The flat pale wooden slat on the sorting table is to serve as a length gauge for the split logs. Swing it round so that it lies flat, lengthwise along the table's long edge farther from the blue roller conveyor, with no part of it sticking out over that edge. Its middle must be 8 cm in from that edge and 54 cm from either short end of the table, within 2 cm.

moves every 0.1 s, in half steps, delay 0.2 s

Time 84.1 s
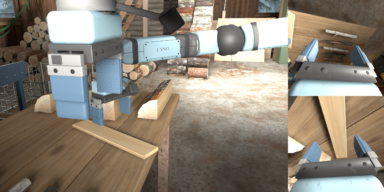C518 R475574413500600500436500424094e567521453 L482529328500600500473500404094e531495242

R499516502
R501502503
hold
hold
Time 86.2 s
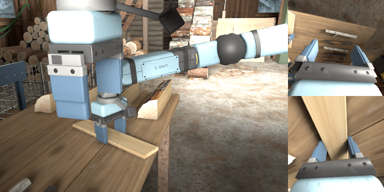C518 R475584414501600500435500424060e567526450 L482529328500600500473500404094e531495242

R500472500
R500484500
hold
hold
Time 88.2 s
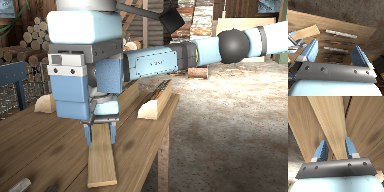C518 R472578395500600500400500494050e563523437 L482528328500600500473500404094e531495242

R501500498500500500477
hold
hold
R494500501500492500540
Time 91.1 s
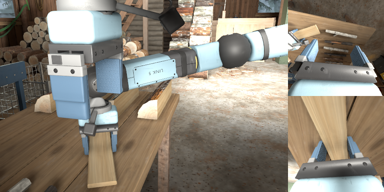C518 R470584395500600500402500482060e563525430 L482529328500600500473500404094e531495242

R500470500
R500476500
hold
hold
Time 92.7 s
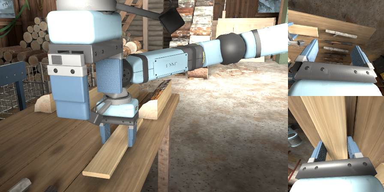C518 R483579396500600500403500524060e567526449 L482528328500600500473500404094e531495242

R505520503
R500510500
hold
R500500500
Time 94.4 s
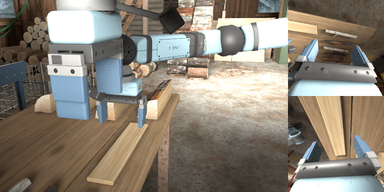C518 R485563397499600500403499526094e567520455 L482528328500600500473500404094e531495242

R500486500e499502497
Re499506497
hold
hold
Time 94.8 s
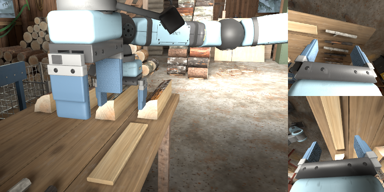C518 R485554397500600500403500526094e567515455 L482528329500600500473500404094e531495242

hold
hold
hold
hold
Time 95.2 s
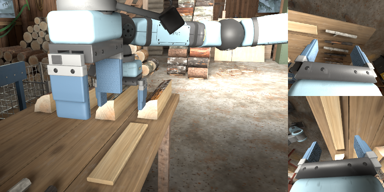C518 R485555397500600500403500526094e567515455 L482528328500600500473500404094e531495242

hold
hold
hold
hold
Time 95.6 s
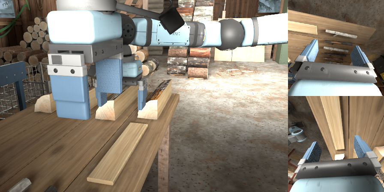C518 R485555397500600500403500526094e567515455 L482528328500600500473500404094e531495242

done
